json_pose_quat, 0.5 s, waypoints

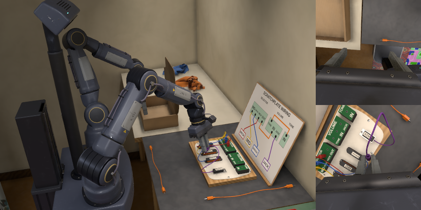R 514 30 120, 17 -22 -96, -79 -62 0, 12. L 289 360 198, 8 0 -100, 0 -100 0, 110. Base. Camera 160 -1200 975, 11 89 -44, 98 -17 -8
{"right": {"position": [0.514, 0.030, 0.120], "rotation": [0.060, 0.891, -0.433, 0.126], "gripper": 0.012}, "left": {"position": [0.289, 0.360, 0.198], "rotation": [0.000, 0.999, -0.001, 0.042], "gripper": 0.110}, "base": [0.000, 0.000, 0.000]}

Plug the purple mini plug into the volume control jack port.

{"right": {"position": [0.621, 0.010, 0.097], "rotation": [0.098, 0.898, -0.277, 0.328], "gripper": 0.000}, "left": {"position": [0.288, 0.360, 0.198]}}
